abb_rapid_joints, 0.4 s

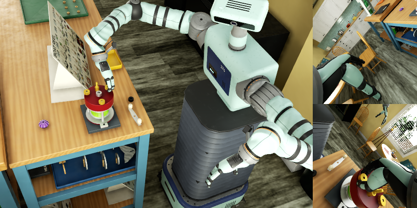R joints 87 61 -67 85 145 -82 -30, 537 -146 157, 0 0 -100, -3 100 0, 21, tips 15 26 103, 20 58 104, 6 61 104. L joints -26 83 65 123 121 -99 53, 356 448 249, 0 0 -100, -100 0 0, 81, tips 13 10 103, 18 -89 104, 3 -90 105. Torso joints 215. Base. Camera 841 877 1188, -32 -61 -73, -92 39 8
T_ROB_R: MoveAbsJ [87.4,61.1,-67.2,85.2,145.4,-81.8,-30.0], vmax, fine, tool0;
T_ROB_R: g_MoveTo 21.0;
T_ROB_R: Set_thumb [14.6,25.9,103.4];
T_ROB_R: Set_index [19.5,58.4,104.4];
T_ROB_R: Set_middle [5.7,60.8,104.5];
T_ROB_L: MoveAbsJ [-26.4,83.3,64.7,122.9,121.0,-99.3,52.8], vmax, fine, tool0;
T_ROB_L: g_MoveTo 80.6;
T_ROB_L: Set_thumb [12.7,10.3,103.3];
T_ROB_L: Set_index [17.8,-89.0,104.3];
T_ROB_L: Set_middle [3.4,-89.5,105.3];
Set_torso [214.7];
Set_base [0.0,0.0,0.0];

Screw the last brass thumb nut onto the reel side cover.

T_ROB_R: MoveAbsJ [87.4,59.7,-66.4,83.0,148.0,-85.7,-33.2], vmax, fine, tool0;
T_ROB_R: g_MoveTo 0.4;
T_ROB_R: Set_thumb [16.1,50.3,93.3];
T_ROB_R: Set_index [18.9,45.7,101.5];
T_ROB_R: Set_middle [4.5,47.6,100.8];
T_ROB_L: MoveAbsJ [-26.5,83.2,65.0,122.9,121.2,-99.5,52.8], vmax, fine, tool0;
Set_base [-0.1,0.0,0.0];
